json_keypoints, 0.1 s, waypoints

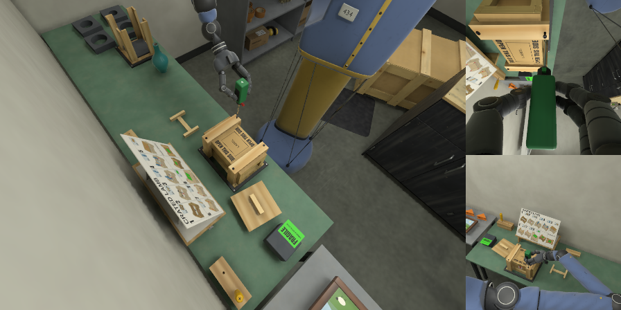R 532 -313 358, 33 71 -63, -90 43 1, 36, tips 0 -30 176, 15 28 178, -15 29 178. Base. Camera 1121 -84 1059, -40 -15 -90, -47 88 6
{"arm": {"points": [493.1, -397.5, 433.9, 557.6, -324.9, 358.1, 506.9, -300.7, 358.8], "thumb": [0.0, -29.8, 176.2], "index": [15.2, 28.3, 177.5], "middle": [-15.2, 29.5, 178.3]}, "base": [0.0, 0.0, 0.000]}

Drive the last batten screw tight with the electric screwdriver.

{"arm": {"points": [494.0, -397.3, 423.5, 552.1, -322.8, 346.6, 514.0, -304.7, 346.9], "thumb": [0.0, -8.4, 168.8], "index": [15.2, 13.0, 172.8], "middle": [-15.2, 12.5, 172.3]}, "base": [0.2, 0.1, 0.001]}
